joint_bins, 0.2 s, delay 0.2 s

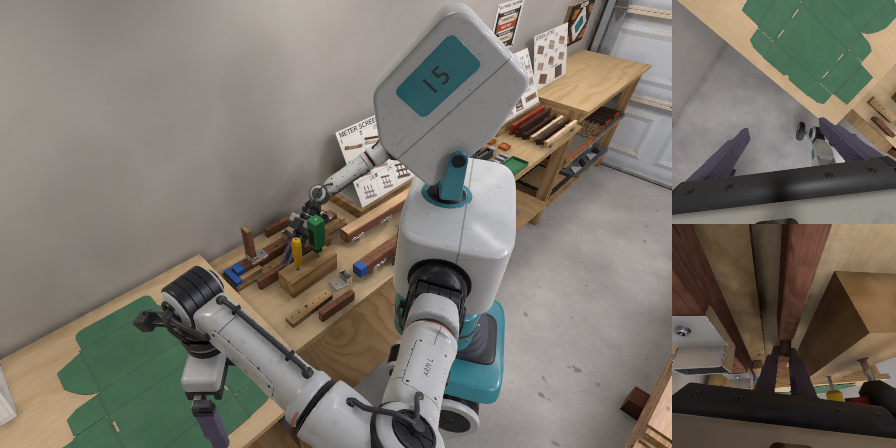R joints 72 48 -106 81 -45 31 -61, 534 -143 32, 22 68 -69, -86 47 19, 18. L joints 4 110 14 105 114 -101 38, 346 455 358, 0 0 -100, 33 -94 0, 128. Torso joints 357. Base. Camera 63 718 1020, 25 -72 -64, -95 -32 -1

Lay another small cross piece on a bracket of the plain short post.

145 135 124 141 122 133 144 0 128 128 128 128 128 128 128 255 128 128 128 128
